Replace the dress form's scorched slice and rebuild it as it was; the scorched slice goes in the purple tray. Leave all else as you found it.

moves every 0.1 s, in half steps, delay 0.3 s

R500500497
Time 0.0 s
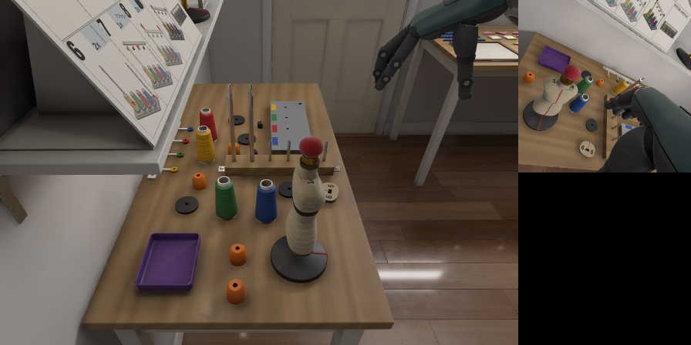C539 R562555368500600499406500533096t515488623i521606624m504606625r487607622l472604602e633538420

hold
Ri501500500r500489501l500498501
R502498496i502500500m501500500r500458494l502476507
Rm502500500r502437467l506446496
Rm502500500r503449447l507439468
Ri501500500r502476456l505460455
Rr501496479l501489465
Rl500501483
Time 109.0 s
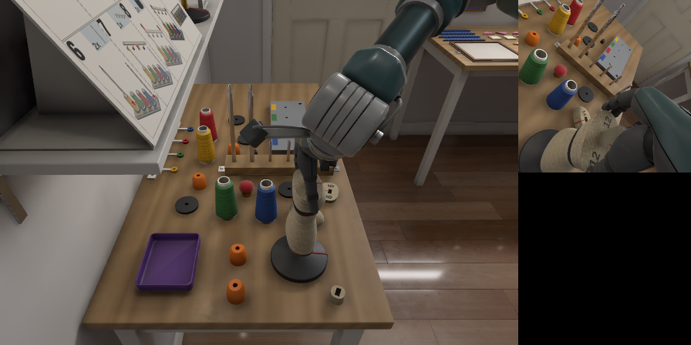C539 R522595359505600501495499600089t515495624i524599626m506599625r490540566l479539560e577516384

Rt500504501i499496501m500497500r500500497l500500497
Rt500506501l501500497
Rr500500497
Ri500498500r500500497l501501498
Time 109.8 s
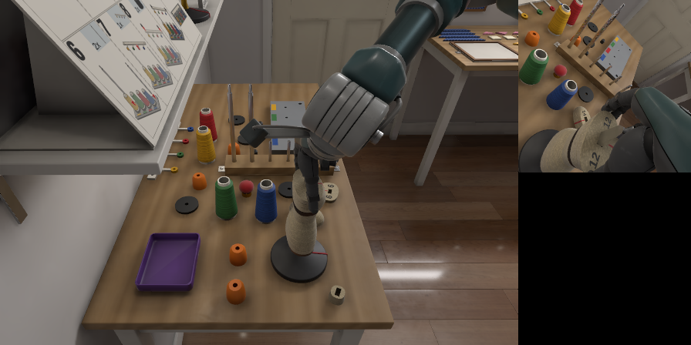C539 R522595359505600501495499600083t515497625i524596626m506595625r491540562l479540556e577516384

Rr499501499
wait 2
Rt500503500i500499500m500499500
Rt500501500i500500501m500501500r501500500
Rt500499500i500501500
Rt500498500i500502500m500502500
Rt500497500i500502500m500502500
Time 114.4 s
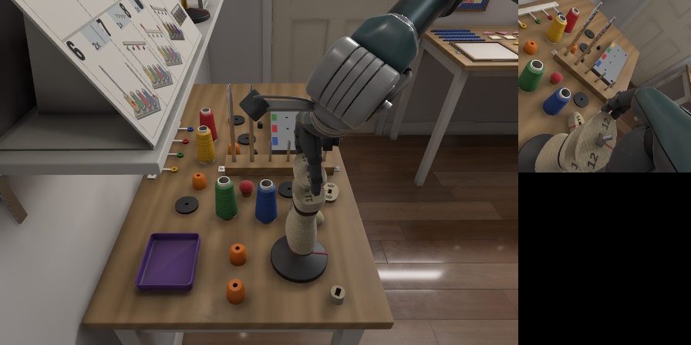C539 R522585359505600502494499600083t515498625i524596625m506595625r490541558l479541553e580512384

R502482499
R502482499
R500482497
R502482496
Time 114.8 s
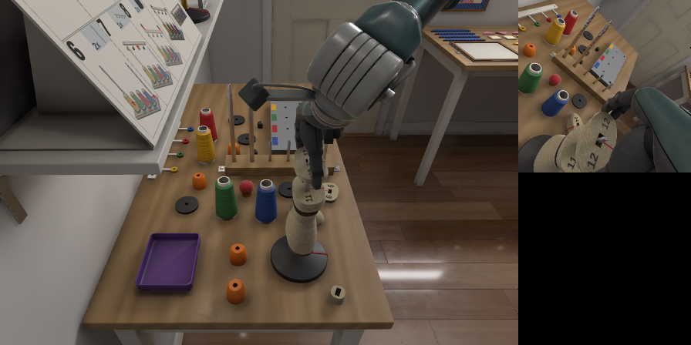C539 R522582359505600502494499600083t515498625i524596625m506595625r490541558l479541553e581511384

R502482496
R503482498
R502482499
R502480499
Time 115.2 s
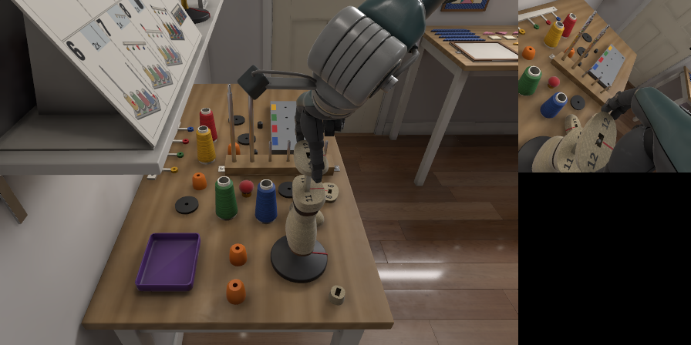C539 R522579359505600502494499600083t515498625i524596625m506595625r490541558l479541553e582510384

R502474496
R521474492
R553482485
R575508481e536512516
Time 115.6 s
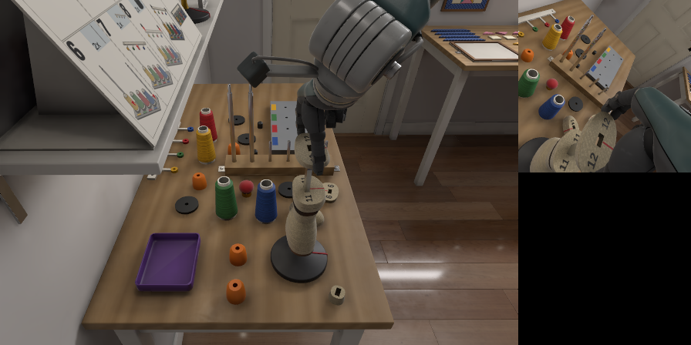C539 R522575359505600502494499600083t515498625i524596625m506595625r490541558l479541553e583509384

R579544481e533520519
R569576483
R557594484
R544602486
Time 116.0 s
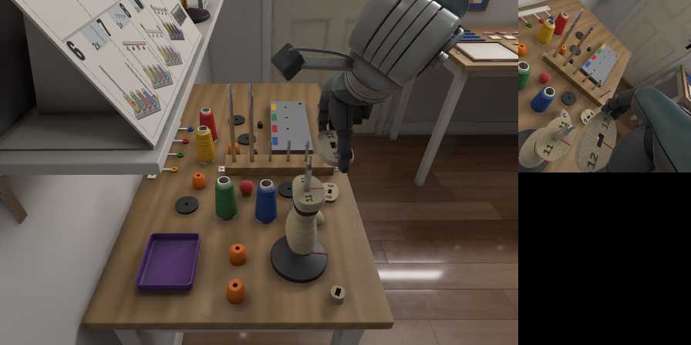C539 R532574357504600502494498600083t515498625i524596625m506595625r490541558l479541553e588509387

R536604489
R529606492
R523608494e481562504
R517608493e480572502
